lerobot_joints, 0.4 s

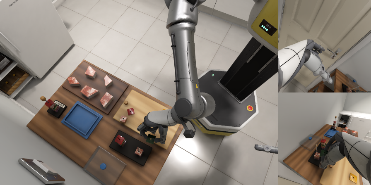R joints 105 25 -105 69 -112 70 -35, 777 -2 136, 44 26 -86, 51 -86 0, 13, tips 16 30 122, 18 71 124, 7 47 72, -11 45 64. L joints 18 17 -4 144 -3 -91 98, 582 283 240, 78 -51 -37, -54 -84 2, 104, tips 9 10 133, 25 -112 135, 7 -113 135, -11 -113 131. Torso joints 705. Camera 862 91 834, -22 -35 -91, -79 61 -5
{"right_j1.pos": 105.3, "right_j2.pos": 24.8, "right_j3.pos": -105.0, "right_j4.pos": 69.2, "right_j5.pos": -111.7, "right_j6.pos": 70.0, "right_j7.pos": -35.1, "right_grip.pos": 12, "right_thumb_x.pos": 16.4, "right_thumb_y.pos": 30.5, "right_thumb_z.pos": 122.0, "right_index_x.pos": 17.7, "right_index_y.pos": 71.4, "right_index_z.pos": 123.7, "right_middle_x.pos": 7.0, "right_middle_y.pos": 47.3, "right_middle_z.pos": 72.3, "right_ring_x.pos": -10.5, "right_ring_y.pos": 44.8, "right_ring_z.pos": 64.1, "left_j1.pos": 18.0, "left_j2.pos": 17.4, "left_j3.pos": -4.1, "left_j4.pos": 144.4, "left_j5.pos": -3.2, "left_j6.pos": -91.0, "left_j7.pos": 98.3, "left_grip.pos": 100, "left_thumb_x.pos": 8.8, "left_thumb_y.pos": 9.9, "left_thumb_z.pos": 133.1, "left_index_x.pos": 24.9, "left_index_y.pos": -112.5, "left_index_z.pos": 134.8, "left_middle_x.pos": 6.5, "left_middle_y.pos": -112.5, "left_middle_z.pos": 135.3, "left_ring_x.pos": -11.4, "left_ring_y.pos": -113.2, "left_ring_z.pos": 131.3, "t1.pos": 705.4}

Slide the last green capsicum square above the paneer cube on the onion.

{"right_j1.pos": 103.6, "right_j2.pos": 19.1, "right_j3.pos": -103.3, "right_j4.pos": 50.6, "right_j5.pos": -108.4, "right_j6.pos": 71.5, "right_j7.pos": -43.6, "right_grip.pos": 0, "right_thumb_x.pos": 16.3, "right_thumb_y.pos": 33.8, "right_thumb_z.pos": 121.2, "right_index_x.pos": 17.9, "right_index_y.pos": 67.4, "right_index_z.pos": 122.5, "right_middle_x.pos": 6.9, "right_middle_y.pos": 47.2, "right_middle_z.pos": 72.8, "right_ring_x.pos": -10.5, "right_ring_y.pos": 44.8, "right_ring_z.pos": 64.0, "left_j1.pos": 18.0, "left_j2.pos": 17.4, "left_j3.pos": -4.1, "left_j4.pos": 144.5, "left_j5.pos": -3.1, "left_j6.pos": -91.0, "left_j7.pos": 98.2, "left_grip.pos": 100, "left_thumb_x.pos": 8.8, "left_thumb_y.pos": 9.9, "left_thumb_z.pos": 133.1, "left_index_x.pos": 24.9, "left_index_y.pos": -112.5, "left_index_z.pos": 134.8, "left_middle_x.pos": 6.5, "left_middle_y.pos": -112.5, "left_middle_z.pos": 135.3, "left_ring_x.pos": -11.4, "left_ring_y.pos": -113.2, "left_ring_z.pos": 131.3, "t1.pos": 705.4}
